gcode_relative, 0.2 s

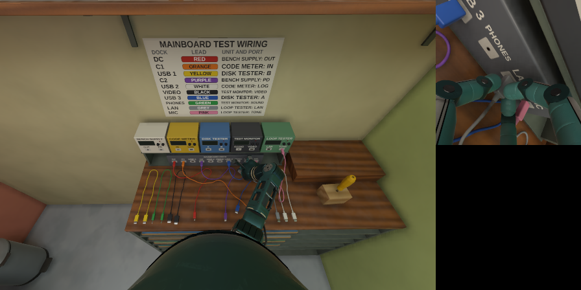R 609 -154 62, 79 -2 -62, 29 -87 40, 10, tips 0 -19 152, 2 1 145, -15 9 153. Base. Head 0 50. Camera 108 0 807, 64 0 -77, 0 -100 0

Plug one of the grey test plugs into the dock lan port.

G91 G1 X-6.0 Y0.0 Z0.0 A0.0 B0.0 C0.0 S15.9
M100 (thumb) 0.0 -1.0 0.4
M100 (index) 2.7 1.2 1.5
M100 (middle) -1.4 1.0 0.1
